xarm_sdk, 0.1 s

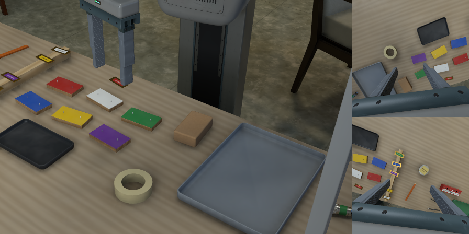R 539 -481 258, 0 0 -100, 0 -100 0, 128. L 652 24 225, 1 1 -100, -40 -92 -1, 81. Camera 1392 465 733, -75 -30 -59, -39 92 3
right.set_servo_cartesian([539.4, -480.9, 258.1, -179.8, 0.1, 0.0])
right.set_gripper_position(850)
left.set_servo_cartesian([651.7, 24.0, 225.3, -179.5, -0.2, -23.5])
left.set_gripper_position(541)

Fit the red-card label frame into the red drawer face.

right.set_servo_cartesian([539.4, -481.0, 257.8, -179.9, 0.1, 0.0])
left.set_servo_cartesian([586.1, -9.6, 197.4, -179.9, 0.1, -44.5])
left.set_gripper_position(481)
